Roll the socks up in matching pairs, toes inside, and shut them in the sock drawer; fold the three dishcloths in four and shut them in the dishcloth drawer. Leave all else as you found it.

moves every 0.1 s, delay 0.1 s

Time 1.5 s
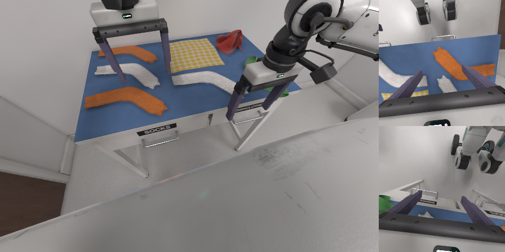C558 R550587313500600500405500467128e621531291 L468567332500600500405500467128e422510274 E481558

hold
B505500500
B517500500
B533500500
B545500500
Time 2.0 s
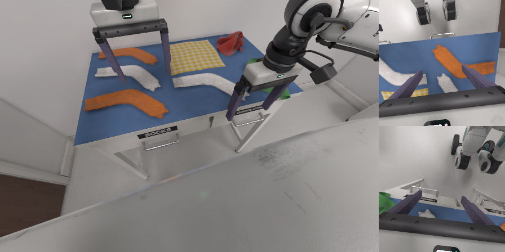C557 R550587313500600500405500467128e621531292 L468567332500600500405500467128e422510274 E481558

B551500500
B551500500
B544500500
B532500500
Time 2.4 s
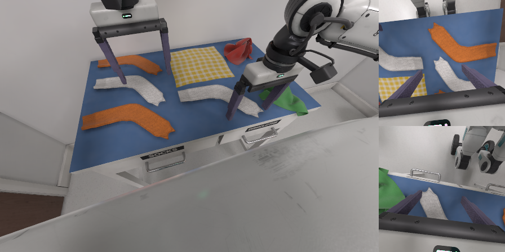C558 R550587313500600500405500467128e621531291 L468567332500600500406500467128e422510274 E481558

B516500500
hold
hold
hold
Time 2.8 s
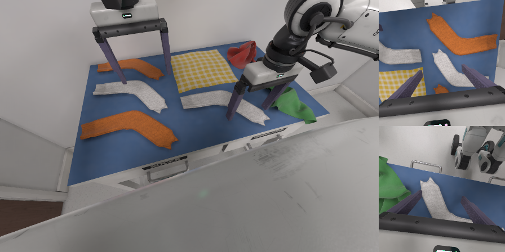C558 R550587313500600500405500467128e621531291 L468567332500600500405500467128e422510274 E481558

hold
hold
R499499500500500500494 L499500500500500500492
R493497500500499500500 L493502502501501500500
R487495501500498500489 L486503504502502500484
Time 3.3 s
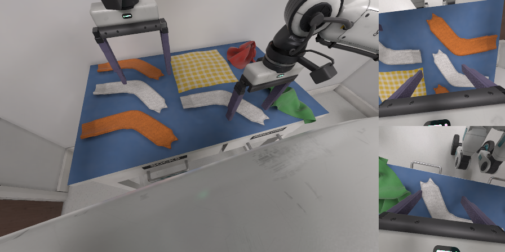C558 R550587313500600500405500467128e621531291 L468567332500600500405500467128e422510274 E481558

R482492502500497500500 L481504505502502501500
R479490502500497500494 L479504506502502501484
R477490501500497500500 L476505507503503501500
R475490502500496500494 L473505508504503501492
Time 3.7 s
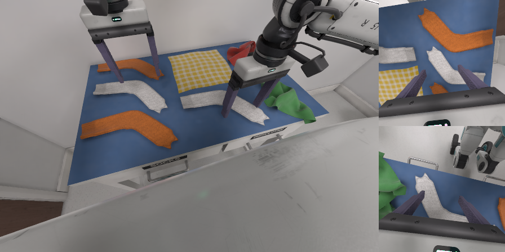C558 R544584313500600500407500464111e615530298 L462568334499600503405500470104e417512272 E481558

R473490503500496500500 L471505508504503501500
R472492503500496500495 L469505508504503501492
R472494503500496500500 L468506509504503501500
R471496503500495501496 L468506509504504501492e484502491
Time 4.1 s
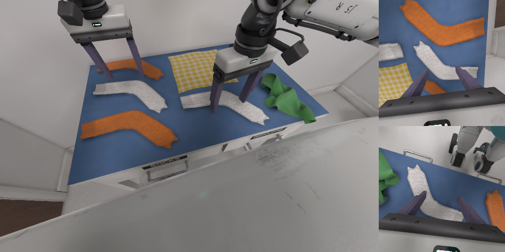C558 R531580315501600500409500458100e604527307 L447571338498600510403501475087e409514269 E481558

R467498504500495501500e471494515 L468506510504504501500e485502491
R464500506500495500497e466494516 L469506509504503501492e485503490
R459501508500494500500e461495515 L469508509504503501500
R454502509500492501496e456498514 L470507509504503501492
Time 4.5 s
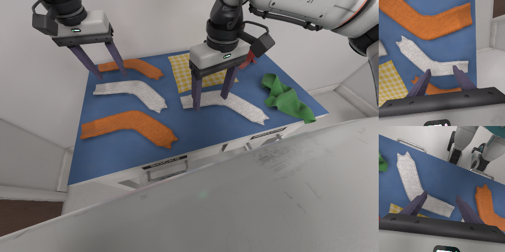C558 R516579317501600500413500451093e590525315 L433574342498599515402501481071e402515265 E481558

R451502511501492501500 L471506508504503501500
R450503511501492501496 L473507508504503501492
R452504511501492501500 L476508507503503501500
R455504511501493501497 L479507506503502501492
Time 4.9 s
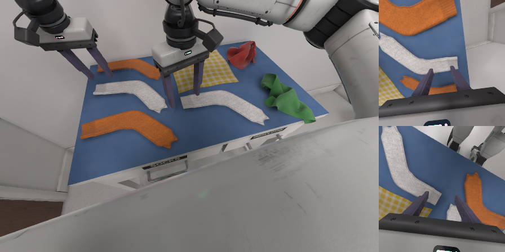C558 R495580321501600499419500441085e568525320 L420577346497598521401500486055e396518261 E481558

R460504510500494501500 L482507505503502501500
R466504509501495500496 L485508504502502500492
R476504507501496500500 L491508503501501500500
R485504504 L494507502
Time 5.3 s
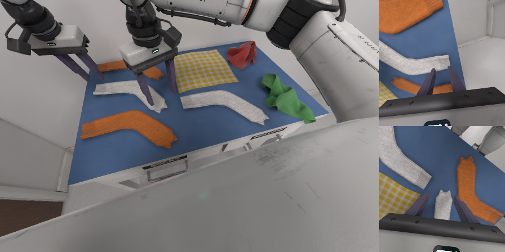C558 R477581325501600499425500433078e550525319 L412581348497597525401500489039e393521259 E481558

R493506503501499501500 L497508501
R498508501 L499510500
R500510500500500501500 L500512500
R501512500 L500512500
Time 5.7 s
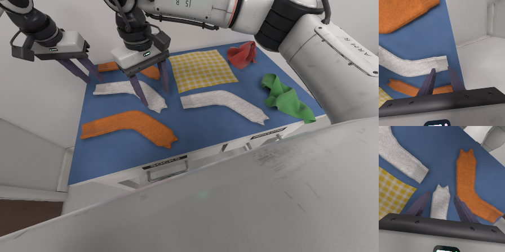C558 R472584326501600500427501432078e546526319 L410584348497597525401500489039e393523259 E481558

R500514500 L501513500
R500515500 L501513500
R500514500 L500512500
R500512500 L500510500
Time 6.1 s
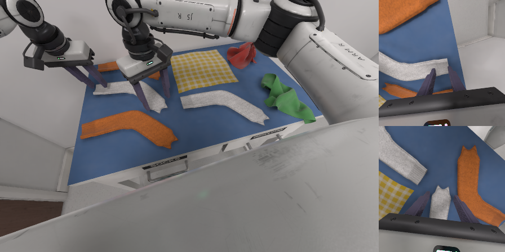C558 R472590326500600500427500432078e547529319 L410590348497597525401500489039e393526259 E481558

R500510500 L500508500
R500508500 L500507500
hold
hold
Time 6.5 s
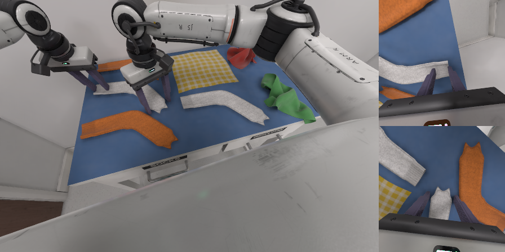C558 R472595326500600500427500432078e547531319 L410593349497597526401500489040e392528259 E481558

hold
R500500501500500500490 L500502500500500500495
R500500501500500500479 L500502500500500500490
hold
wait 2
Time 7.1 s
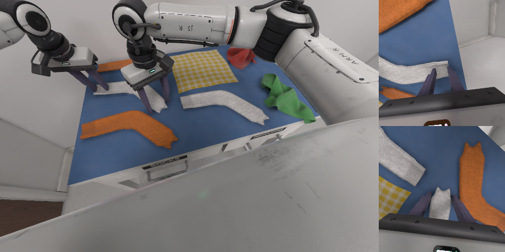C558 R472595326500600500427500432058e547532320 L410593349497597526401500489030e392528259 E481558

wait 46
R500500500500500500490 L500502500500500500492
R500500500500500500490
R500500500500500500490
hold
R500500500500500500497
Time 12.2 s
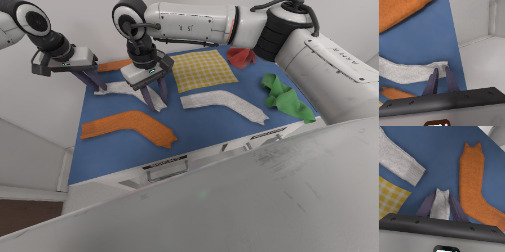C558 R472595326500600500427500432047e547531319 L410593349497597526401500489022e392528259 E481558

hold
R500500500500500500490 L500502500500500500494
hold
hold
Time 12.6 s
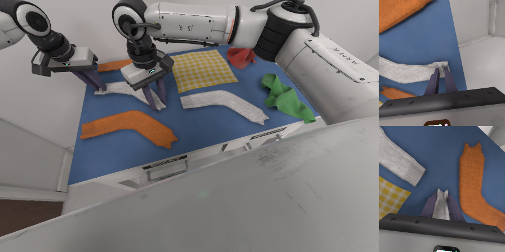C558 R472595326500600500427500432034e547531320 L410593349497596526401500489016e392528259 E481558

hold
R500501501500500500490 L500502500499500500494
hold
R500500500500500500497
hold
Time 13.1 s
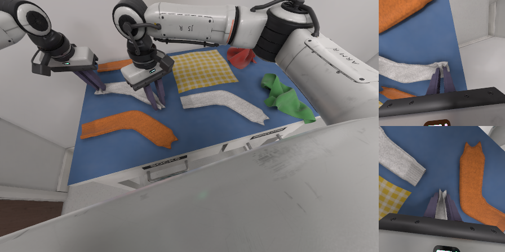C558 R472595326500600500427500432021e547532320 L410593349497597525401500489010e392528259 E481558

hold
R500501500500500500490 L499501499500500500497
hold
L500502500
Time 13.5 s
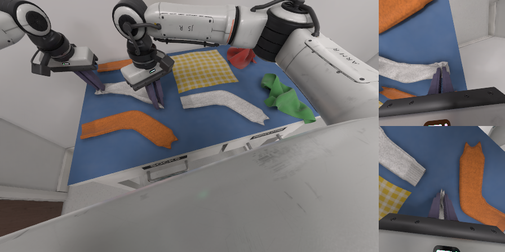C558 R472595326500600500427500432011e547531319 L410593348497597526401500490005e392528259 E481558

hold
hold
R499500500500500500494 L500502500500500500495
R499500500500500500494
R500500500
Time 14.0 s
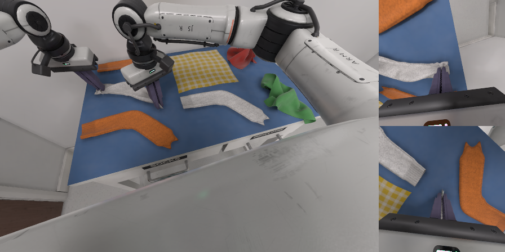C558 R472595326500600500427500432005e547532320 L410593349497597526401500489002e392528259 E481558

hold
hold
R500500500500500500490
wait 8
R500491501 L500492500e501493500
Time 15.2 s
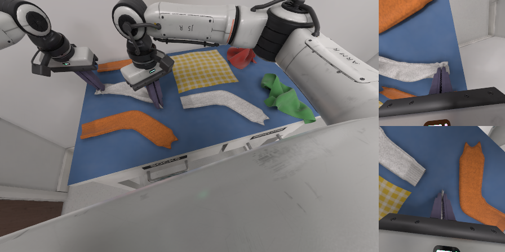C558 R472595326500600501427500432004e547531320 L410593349497597526401500489002e392528259 E481558

R499481502 L501483499e501489500
R499473502 L503475499e502489501
R499471502 L504472499e502486499
R499472502 L504473499
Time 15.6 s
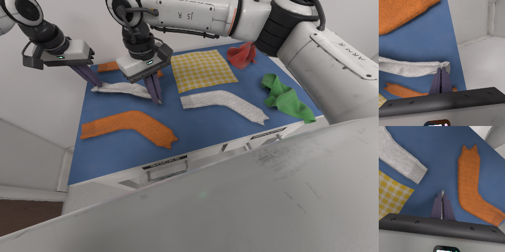C558 R472589327500600500427500432004e547528319 L411588348497597526401499489002e393524259 E481558

R501476501 L505476499
R506481500 L510481498
R514484499 L517484497
R524486496499500500500 L526486496
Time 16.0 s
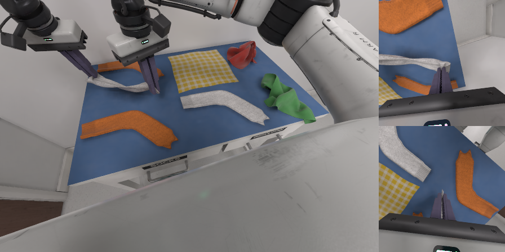C558 R473576327500600501427500432004e547522319 L414576348497597526401500489002e394519259 E481558

R534486495e531492502 L533487494
R542487495e541485499 L540488493
R548489494e547486496 L544488493
R551491494 L547490494
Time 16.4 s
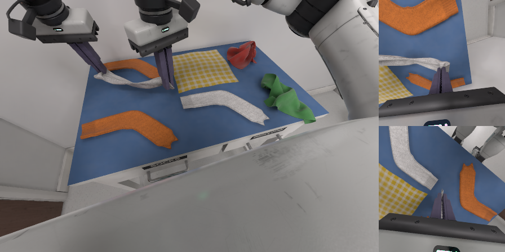C558 R485571326499600500427500432004e561518319 L426571345496597526401499489002e397515261 E481558

R552492495 L547492494e519489510
R549494497 L545494495500500499500
R546497498 L544497497
R544499499 L542499499
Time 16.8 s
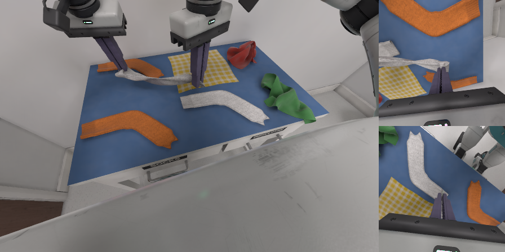C558 R510566323499600500427499432004e583517316 L449566343497597526401500489002e406511266 E481558

R542500501500499499500 L542500501
R543501502500498499500 L543500502500499500500
R544501503499498499500 L544501502500497500500e534496512
R545501503499498499500 L545501503500497500500e537495510
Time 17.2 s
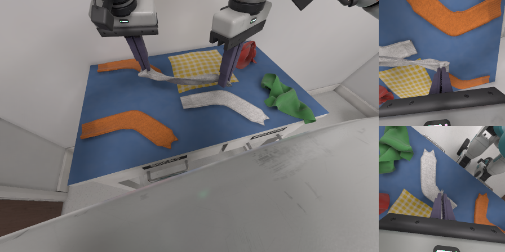C558 R529566324500600501428500431004e600521309 L468566343497597525401500489002e418510272 E481558

R544501503500497499500 L545501504501497499500
R542502504500497500500 L544502504501497499500
R540502504500497500500 L541502504500497500500
R536501504500497499500 L537501503500497500500
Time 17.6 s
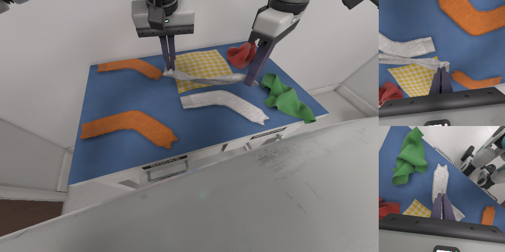C558 R549567325499600500431499428004e615525298 L488567344496597525401500484002e436509277 E481558

R532501503500497499500 L530501503
R526501502500498499500 L516501502
R519500502500498500500
R510500502
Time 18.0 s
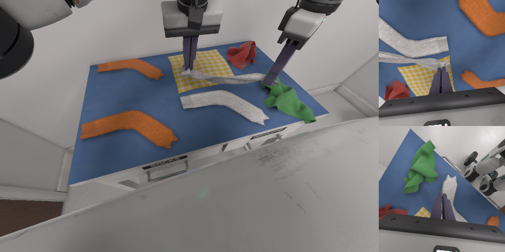C558 R563567327500600500434500425004e622527289 L501567345495597525402500481002e449511278 E481558

L499499500500499500500
L500500500
hold
hold
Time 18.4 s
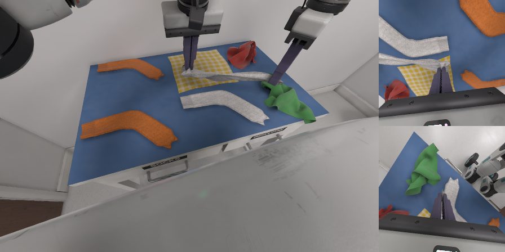C558 R566567327500600500435500424004e624528288 L501567345495597525402500480002e450511278 E481558

hold
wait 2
R495504505 L499504503
R490509510e493495508 L498509505
R488512511e493497509 L497513506
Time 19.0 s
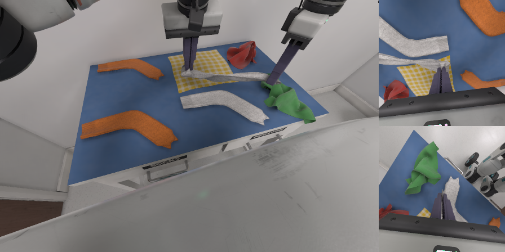C558 R564569329500600499434500424004e623528289 L501568346495597525402500480002e450511278 E481558

R488513508 L497514504
R493516500 L499516498
R499518491 L500518492e490503501
R503519484 L501518486
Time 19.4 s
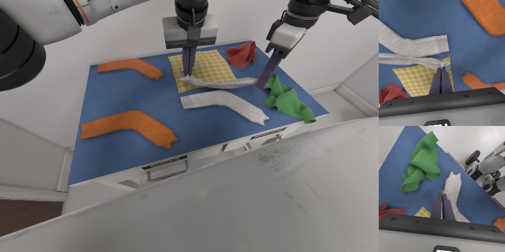C558 R561575330500600500435500424004e621528291 L500575347495597525402500480002e449514279 E481558

R503520480 L502518483
R501518479 L502517482
R500516480 L502515482
R500515482 L502514483
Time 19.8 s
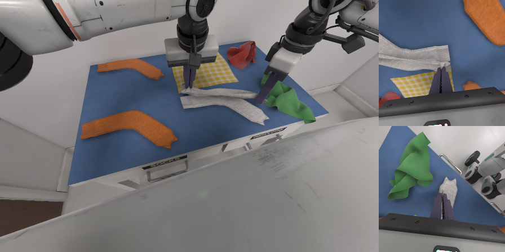C558 R562584322500600500434500424004e625530286 L501583339495597525402500480002e443516279 E481558

R501514484 L502513485500500500500
R502512487 L501511488
R502510489 L499509491
R502508492 L498507494
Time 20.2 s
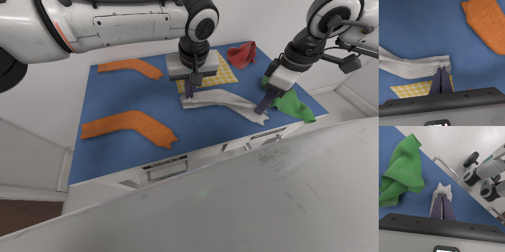C558 R562590315500600500434500424004e628532281 L501589333495597526402500480002e439517279 E481558

R502505495 L499506496
R500503497 L500503497
R500501499
L499500500
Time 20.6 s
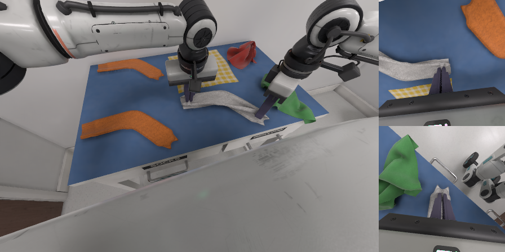C558 R563592313500600500434500424004e629532279 L501591331495597526402500480002e438518279 E481558

hold
R500500500
R500500500500500500540 L500500500500500500538
R500500500500500500540
R500500500500500500540
R500500500500500500540
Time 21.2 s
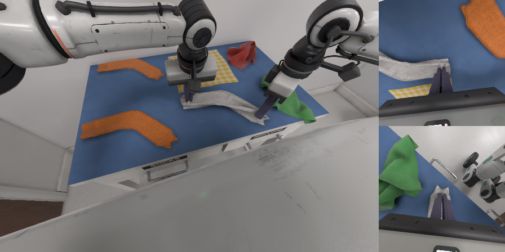C558 R563592313500600500434500425009e629532279 L500591331495597525402500480002e438518279 E481558

R500500500500500500540
R500500500500500500530
hold
hold
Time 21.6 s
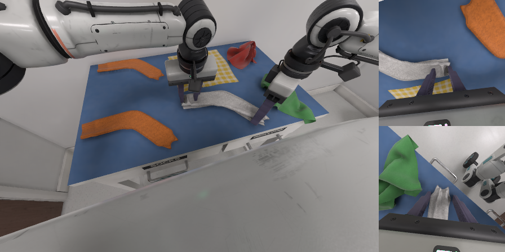C558 R563592313500600500434500425071e629532279 L500591331495597525402500480040e438518279 E481558

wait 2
R499488500 L500489500e500491498
R498476501 L499479499
R498473502 L497475499
R497476503 L496478499
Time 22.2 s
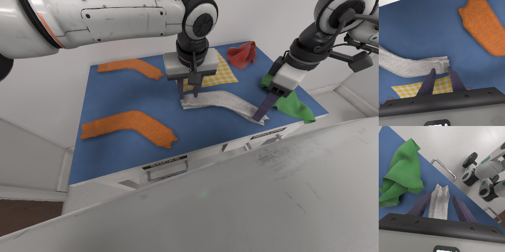C558 R562585313500600500434500425071e629531280 L500585331495597526402500480040e438515279 E481558

R493482505 L492483501
R489488507 L487489502
R484492510501500501500 L479492504501500500500
R479493513 L472493507502500501500
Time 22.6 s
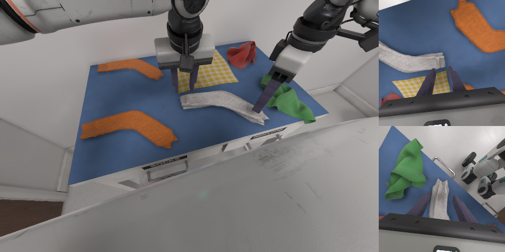C558 R558578316500600500434500425071e626530285 L495578332495596526402500480040e435512277 E481558

R474493516502500502500 L466493510503499501500e476495493
R470494517502499503500e481492522 L461494512503499501500e473495491
R466495519503499503500e478491523 L457495514503500501500e471499490
R463495521503500503500 L454495516503499501500e470500488
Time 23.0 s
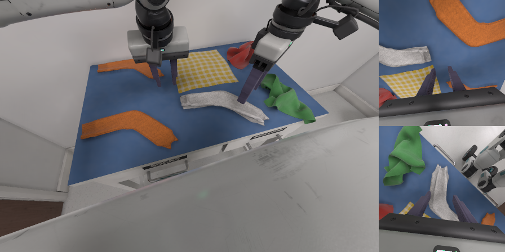C558 R548575322497600502435499424071e618527295 L482575335494595530402500480040e423510274 E481558

R462496522503500503500 L453496516503499501500e472501488
R461497522503499503500 L453496517504499501500e473502487
R460497522503499504500 L453497518505499501500e474504487
R461498523503500504500 L454498519505499501500e478503488
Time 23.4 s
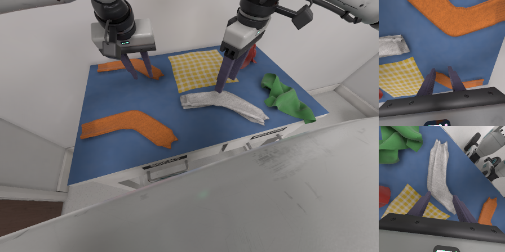C558 R529573333492599506436500423071e605524306 L458573344492593536402500479040e411510269 E481558

R463499522504500504500 L458499519504499501500e482503489
R464499521504500504500 L462499519504499501500e486506492
R464501521504500504500 L465501519505499502500e488506493
R463504522504499504503 L466504521506499502500
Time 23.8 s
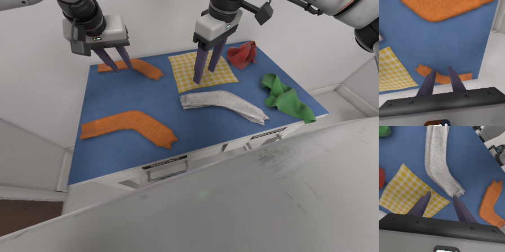C558 R512572342487599511436500424071e592523313 L440572352491590542403500477040e402513264 E481558

R461506524504499505500 L466506523506499502500
R459508525504499506500 L465509525507500502500
R458511525505499506500 L465511526508499502500
R458513526506499506500 L465512527508499502500
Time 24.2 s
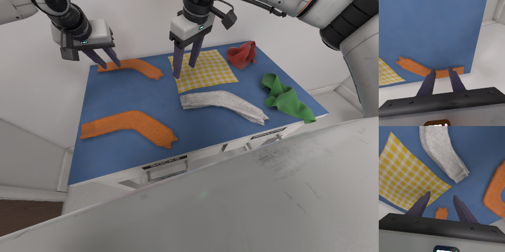C558 R494575353480597516437499423074e579525318 L424576363488586550403500477040e398517262 E481558

R459513526506499506500 L467512526508499502500
R461513524505499505500 L469512525508499502500e498511500
R465512521505499505503 L473512523508499502500
R469511519505500505500 L477510521507499502500
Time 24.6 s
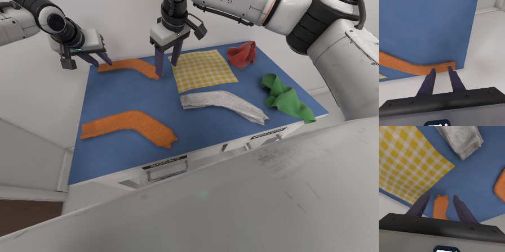C558 R476581363472594522438500422074e565528320 L410581374484579559403500475040e397523263 E481558

R475508516504500504500 L481509517505499501500
R481506512503499503500 L486506513504500501500
R490503507 L493503507
L498500502
